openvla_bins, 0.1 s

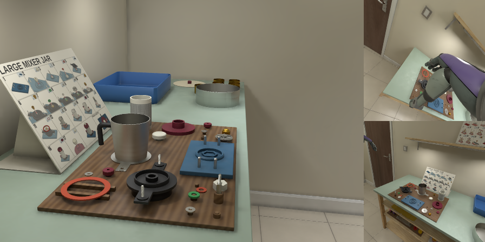R 118 -191 391, -2 95 30, -98 -9 20, 93, tips 15 -10 122, 21 103 119, 4 105 123, -13 105 119, -28 101 98. Base. Camera 406, 2 -95 -30

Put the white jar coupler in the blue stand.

127 128 130 127 128 128 255 128 128 128 128 128 128 128 128 128 128 128 128 128 128 128 140 118 132
